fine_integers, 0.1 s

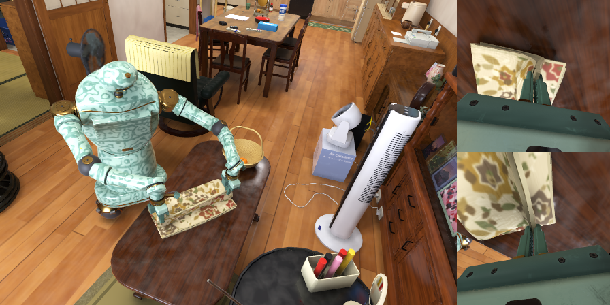R 676 61 537, 7 4 -100, 99 12 7, 5. L 620 428 534, -10 -4 -99, 99 11 -10, 4. Camera 1501 -81 1598, -69 38 -62, 42 90 9
67601,6101,53730,20607,23345,1117,503,62028,42822,53390,-20538,-23072,1483,427

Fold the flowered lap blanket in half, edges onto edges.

69154,6230,52721,20605,23219,1160,0,63699,42891,52347,-20584,-22928,1670,0
